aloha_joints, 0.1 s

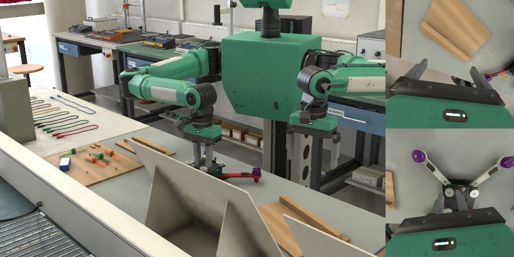R joints 87 12 -85 89 -93 94 -102, 575 43 91, 0 0 -100, -2 -100 0, 30. L joints 105 63 -96 102 98 -95 -143, 564 384 171, 0 0 -100, -3 -100 0, 110. Torso joints 594. Base. Camera 1688 825 680, -76 -56 -33, -58 81 -4
[1.835, 1.104, -1.683, 1.788, 1.707, -1.666, -2.493, 1.00, 1.515, 0.207, -1.479, 1.549, -1.631, 1.648, -1.783, 0.27, 0.594, 0.000, 0.000, 0.000]

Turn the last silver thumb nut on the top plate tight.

[1.835, 1.104, -1.683, 1.788, 1.707, -1.666, -2.493, 1.00, 1.518, 0.207, -1.494, 1.546, -1.628, 1.634, -2.295, 0.27, 0.594, 0.000, 0.000, 0.000]
